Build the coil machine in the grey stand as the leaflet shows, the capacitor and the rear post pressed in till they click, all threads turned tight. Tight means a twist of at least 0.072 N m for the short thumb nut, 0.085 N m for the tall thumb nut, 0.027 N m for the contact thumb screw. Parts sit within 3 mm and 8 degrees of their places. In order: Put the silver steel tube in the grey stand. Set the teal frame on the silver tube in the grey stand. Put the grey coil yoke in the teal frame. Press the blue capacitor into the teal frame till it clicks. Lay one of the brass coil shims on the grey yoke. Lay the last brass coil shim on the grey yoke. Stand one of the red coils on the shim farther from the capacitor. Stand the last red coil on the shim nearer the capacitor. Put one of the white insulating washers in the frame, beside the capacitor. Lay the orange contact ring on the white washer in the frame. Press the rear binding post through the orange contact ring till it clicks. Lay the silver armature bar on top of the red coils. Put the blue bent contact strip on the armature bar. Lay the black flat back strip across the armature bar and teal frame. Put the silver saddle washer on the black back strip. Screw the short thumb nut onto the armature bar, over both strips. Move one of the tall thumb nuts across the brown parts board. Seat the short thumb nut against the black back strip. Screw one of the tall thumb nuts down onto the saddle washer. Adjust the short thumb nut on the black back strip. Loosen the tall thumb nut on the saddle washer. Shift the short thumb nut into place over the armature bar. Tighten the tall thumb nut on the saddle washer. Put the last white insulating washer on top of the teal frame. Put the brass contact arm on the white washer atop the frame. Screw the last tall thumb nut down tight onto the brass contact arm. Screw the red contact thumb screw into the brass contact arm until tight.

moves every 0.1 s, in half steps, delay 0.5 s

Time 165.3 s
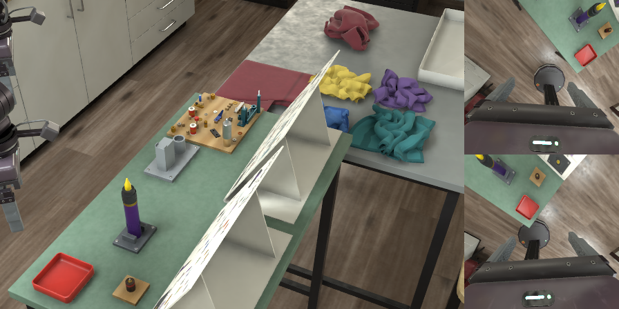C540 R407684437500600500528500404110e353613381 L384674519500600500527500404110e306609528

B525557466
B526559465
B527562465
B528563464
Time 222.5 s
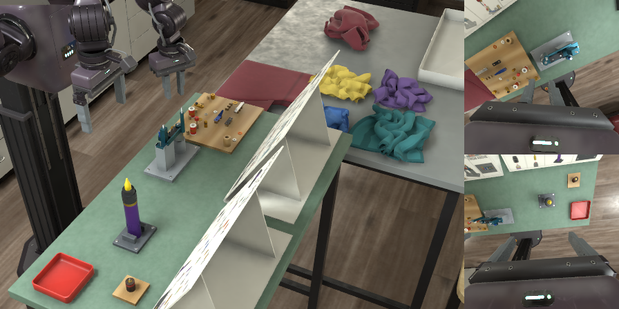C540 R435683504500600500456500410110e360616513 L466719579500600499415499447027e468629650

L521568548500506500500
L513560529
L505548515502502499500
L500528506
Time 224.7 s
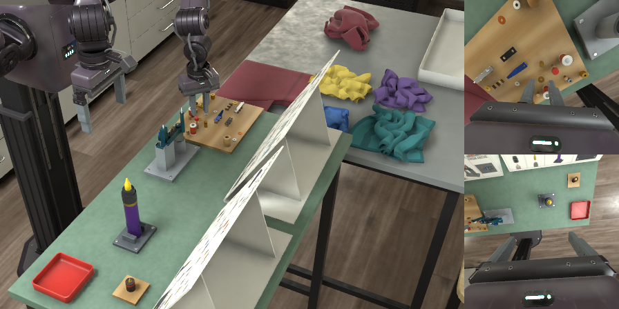C540 R435683504500600500456500410110e360616513 L479754606499600500409499459027e478648671

L498508501
hold
L498508501500500500492
hold
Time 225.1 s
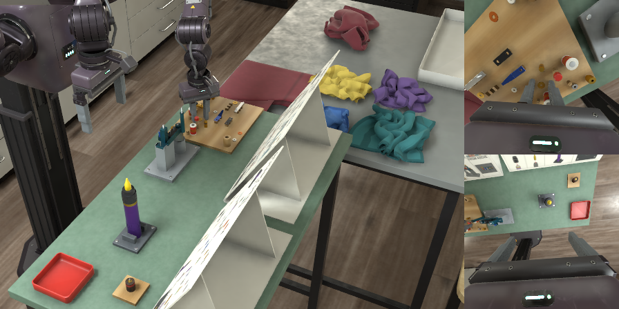C540 R435683504500600500456500410110e359616513 L479759606500600499409499460027e479652670

hold
hold
hold
hold
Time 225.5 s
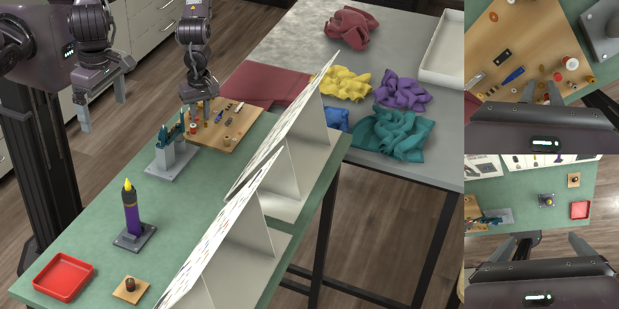C540 R435683504500600500456500410110e360616513 L479759606500600499409500459027e480653671

hold
hold
L497508505500500500497
L497508505500500500496
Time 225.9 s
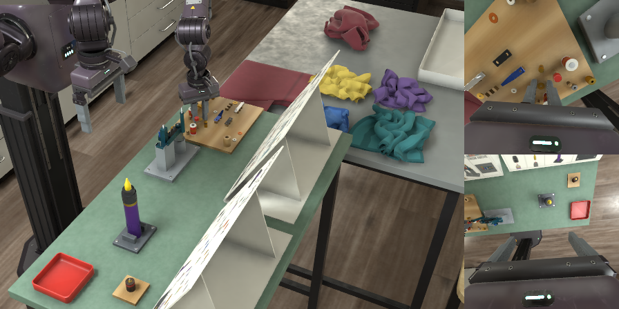C540 R435683504500600500456500410110e360616513 L479759606500600499409500459020e480653670

hold
L499508504500500500497
hold
hold
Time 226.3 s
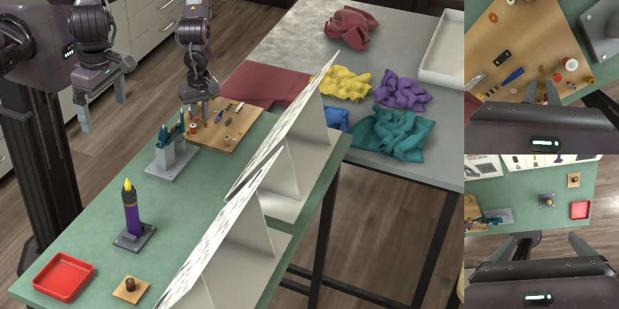C540 R435683504500600500456500410110e360616513 L479759605500600499409500460017e480653670

L497508503500498500496
L497508503500498500509
hold
hold
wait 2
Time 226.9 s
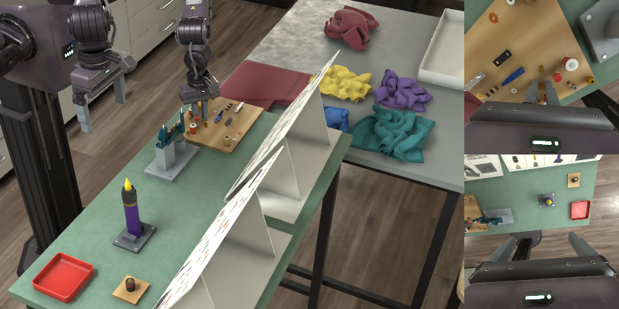C540 R435683504500600500456500410110e360616513 L479759606500600499409500459015e480653670

hold
L499500503
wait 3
L498500501500500500504
L499502503
L497506503
hold
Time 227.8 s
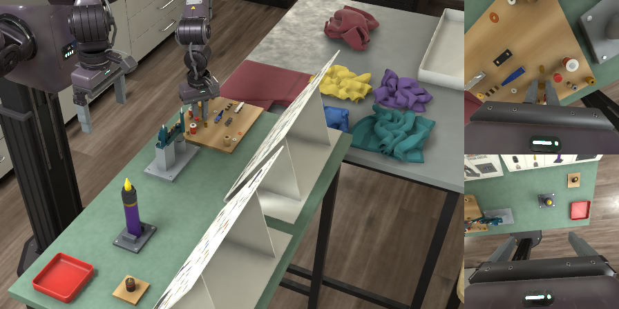C540 R435683504500600500456500410110e360616513 L479759605500600499409500459016e480653671

hold
hold
L497504505
L497490505
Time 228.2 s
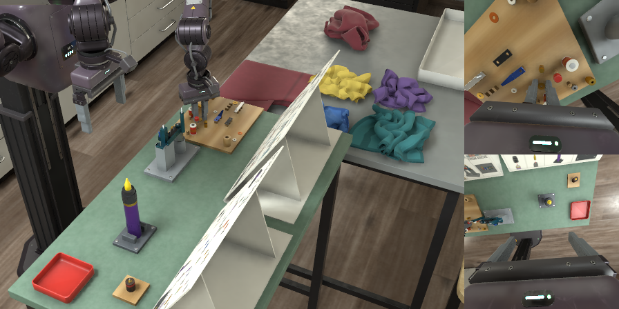C540 R435683504500600500456500410110e359616513 L479759606500600499409500459016e480653670

L499470503
L497444497500504500500
L496428493500506500500
L489420478500518500500e485456492
L483420459500534500500e483452467
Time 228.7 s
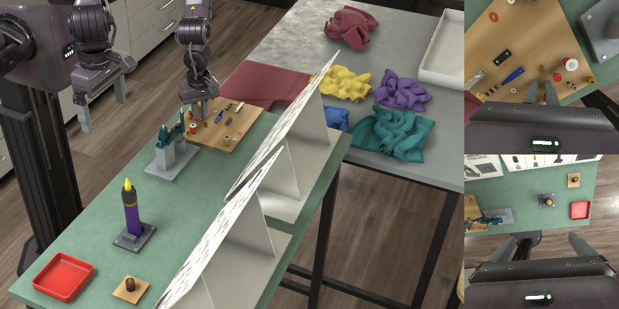C540 R435683504500600500456500410110e360616513 L479759606500600500409500459015e480653671

L479424448502544499500e486454454
L476432445501550502500e484460450
L476438443501552502500
L476444443500554500500
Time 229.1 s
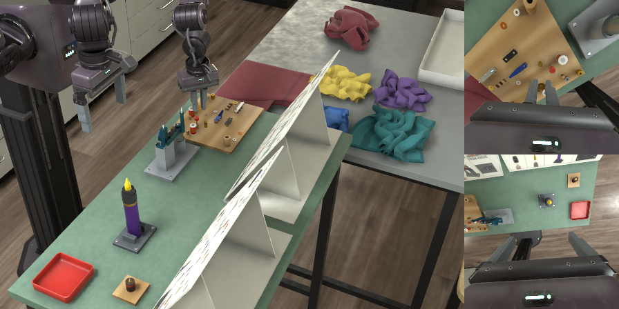C540 R435683504500600500456500410110e359616513 L479747604500600499407500463015e478649673

L476448443500554500500
L475452441500554500500
L473454435498552501500e471470440
L472460431498548501500e467472435
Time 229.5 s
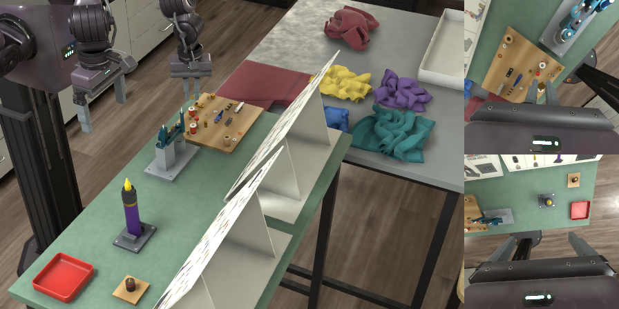C540 R435683504500600500456500410110e360616513 L474731593499600500400499497015e474638665

L473478435500540500500
L476498443500532500500
L484526461498522501500
L492550482498512501500
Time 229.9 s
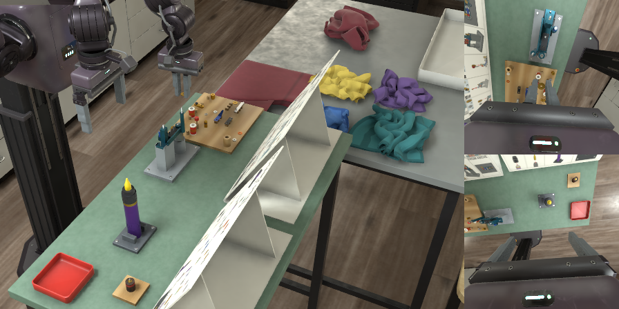C540 R435683504500600500456500410110e360616513 L469719579499600500408499538015e469631653

L497562497
L499560503
L499548504
L497532503e503512491
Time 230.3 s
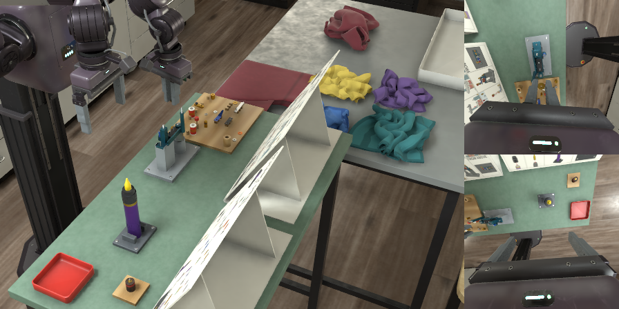C540 R435683504500600500456500410110e360616513 L464715566499600501421499561015e463627639

L497518503
hold
hold
hold
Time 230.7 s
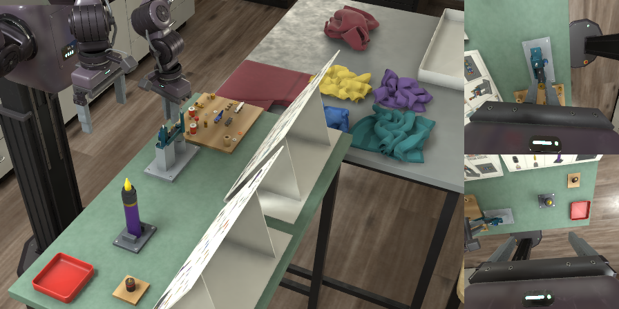C540 R435683504500600500456500410110e360616513 L463729563499600501424499565015e466633635

hold
hold
hold
L499500504
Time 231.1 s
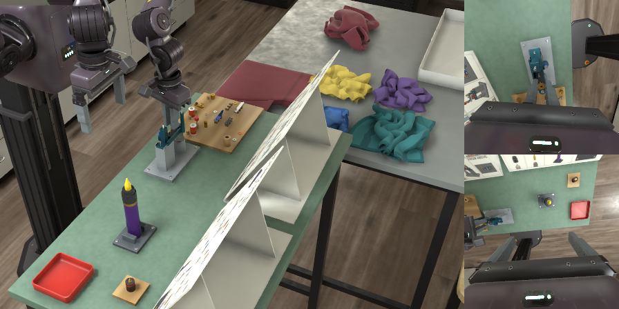C540 R435683504500600500456500410110e359616513 L462733563499600500424499565015e466635633

hold
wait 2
L501500502
L501504502
L499506503499500498500
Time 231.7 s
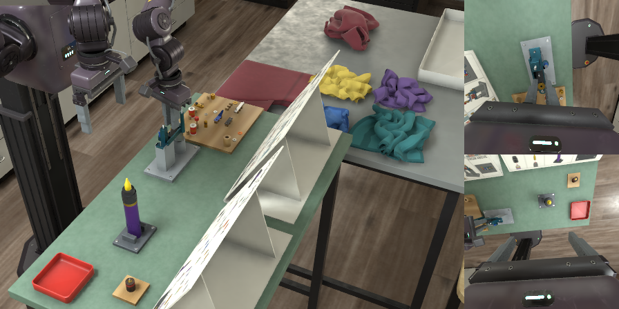C540 R435683504500600500456500410110e360616513 L463733563499600500424499565015e466635634

L499506503
L499506503
L499506504
L499504504
L499502504
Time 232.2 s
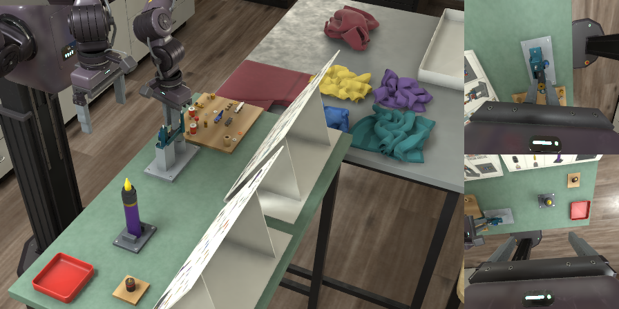C540 R435683504500600500456500410110e360616513 L463733563499600500424499565015e467635633

L499502503
L499500503
hold
hold
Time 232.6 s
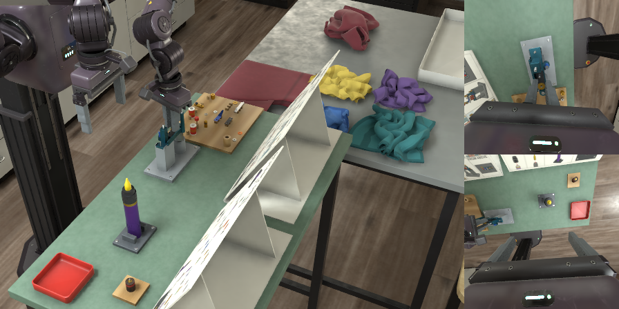C540 R435683504500600500456500410110e360616513 L463735563500600500424500565015e467636633

L499498503500502500510
L499498503500502500507
hold
hold
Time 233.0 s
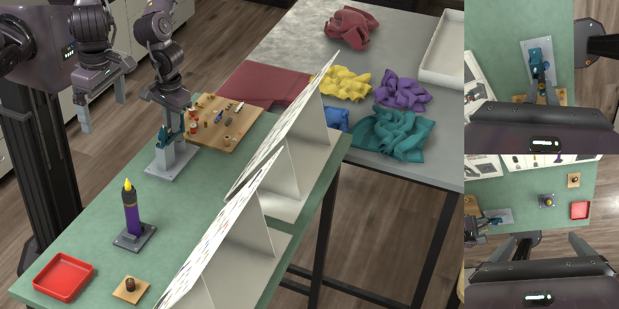C540 R435683504500600500456500410110e360616513 L463736563500600500424500565015e467636633

hold
hold
hold
L499484504
L499462504
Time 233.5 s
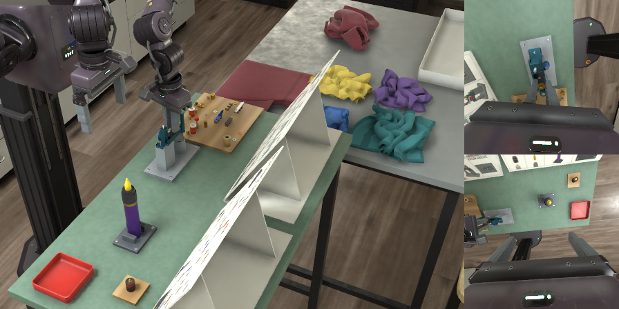C540 R435683504500600500456500410110e360616513 L463735563500600500425500566015e467636633

L499440503
L499426503
L500428508500498500500
L504440513500498500505
L518464532500496500500e495480531
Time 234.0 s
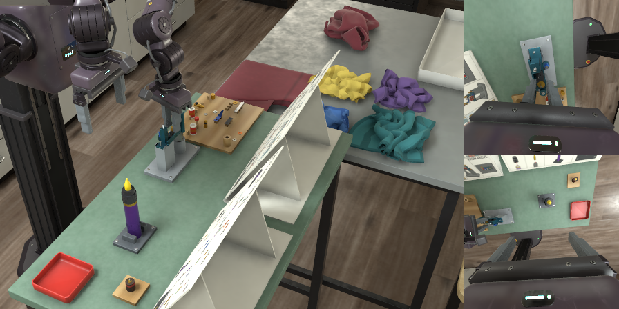C540 R435683504500600500456500410110e360616513 L463734563500600500425500566022e467636633

L534486554500492500500e509490548
L544506572500486500500e519502561
L549520583500482500500e525512566
L550528585500480500500e525518566
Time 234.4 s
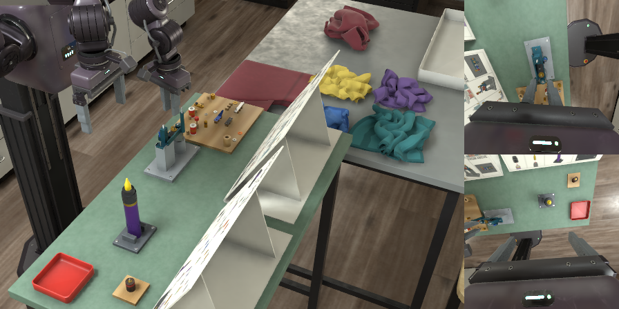C540 R435683504500600500456500410110e359616513 L463720564500600500424500565022e464629637

L549534581500478500500e522522562
L548538579500478500500e517524562
L548540579500476500500e514526558
L546542580500476500500
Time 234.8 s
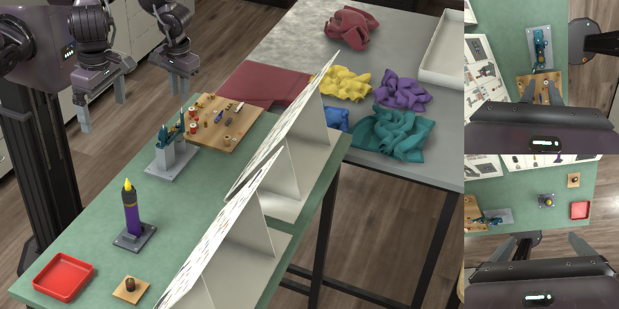C540 R435683504500600500456500410110e360616513 L470716574500600500420500561027e465627648

L546544580500476500500
L546548578502476499500
L547548575502476499500e511542549
L546548572499478498500e509548549
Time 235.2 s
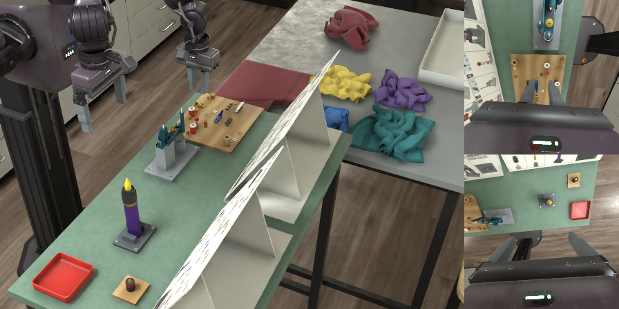C540 R435683504500600500456500410110e359616513 L481723592500600500412500547027e470631663

L541552571499480498500
L537550564500484500500e504540534
L531544553500488500500e507544527
L523540539502492499500
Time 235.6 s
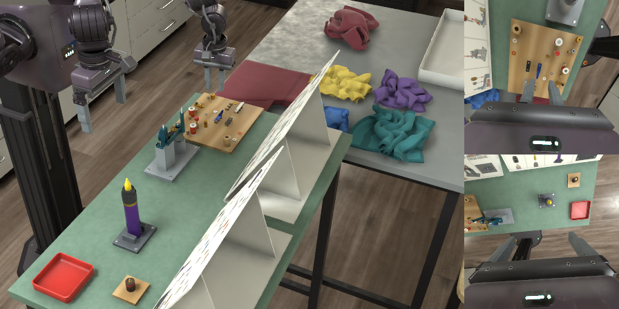C540 R435683504500600500456500410110e359616513 L492734609499600500404499529027e472638677

L514534525
L506520513e505520503
L499508504
hold
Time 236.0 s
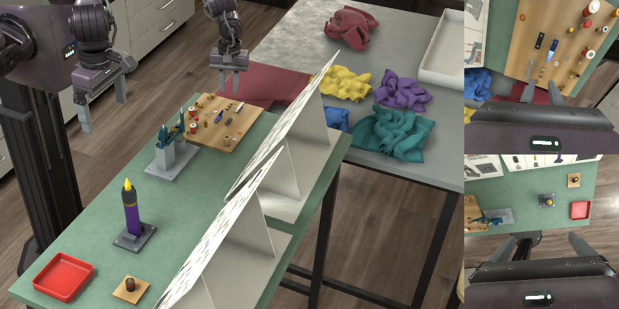C540 R435683504500600500456500410110e359616513 L502745624499600499401499514027e473648688

hold
hold
hold
hold
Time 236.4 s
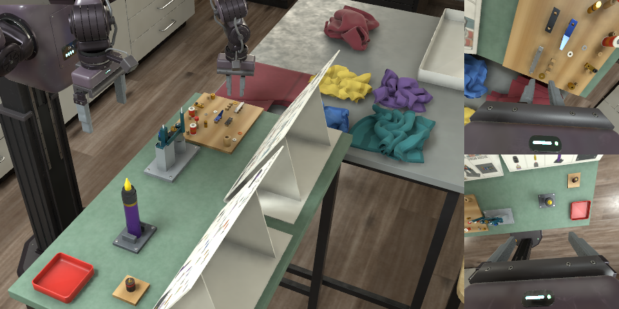C540 R435683504500600500456500410110e359616513 L506753630499600500401499511027e474654691

L497498499
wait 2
L496502499499486498500
L496506499499474498500
L496514501500476500500
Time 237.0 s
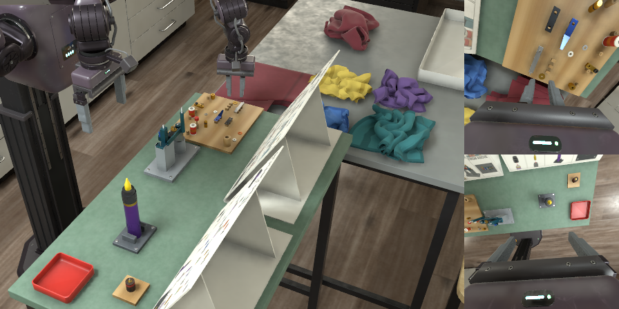C540 R435683504500600500456500410110e360616513 L506753630500600500401500511027e474655691

L496518501500484500500
L498522501500492500500
L498520501
L497514499e506518498
